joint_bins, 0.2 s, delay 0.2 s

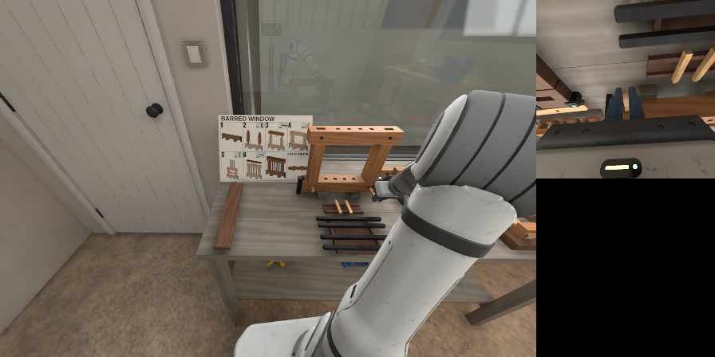R joints 45 11 118 34 32 -65, 467 -315 824, 48 -6 -88, 11 99 0, 9. Torso joints 269. Base. Camera 9 142 1312, 78 -8 -62, -10 -100 0

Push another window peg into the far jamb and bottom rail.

127 129 127 127 128 130 0 128 128 128 128
